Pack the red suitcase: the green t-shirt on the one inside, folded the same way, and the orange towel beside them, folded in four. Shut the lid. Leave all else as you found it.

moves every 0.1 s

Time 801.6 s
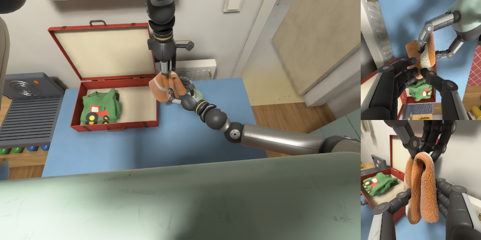C564 R500637353436519575573484567027t500476643i523520645m500520645r477520645e615607274 L492619358500600500491500400003t500508644i523482647m500487646r477482647e437525313 E495564

Rt500501501m500497501
Rt500498501i500498501m500498501r500498501
hold
Rt500498501
Rt500498501
Rt500498501
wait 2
Rt500499500
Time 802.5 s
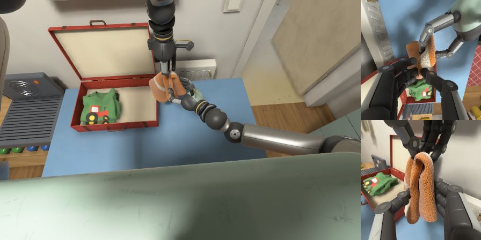C564 R500637353436519575573484567024t500475644i523516646m500516647r477516646e615607274 L492619358500600500491500400003t500508644i523482647m500487646r477482647e437525313 E495564

hold
Rm500500501
hold
Rt500499500
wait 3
Rt500493501i500506501m500503500r500505501
Ri500507501
Rm500503500
Ri500506501
Ri500506501
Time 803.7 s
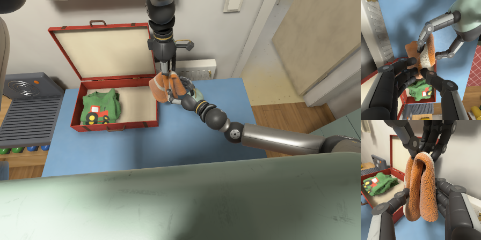C564 R500637353436519575573484567033t500469645i523522647m500519647r477520647e615607274 L492619358500600500491500400003t500508644i523482647m500487646r477482647e437525313 E495564

Ri500506500
Ri500506500
Ri500506500
Ri500506500
Ri500506500
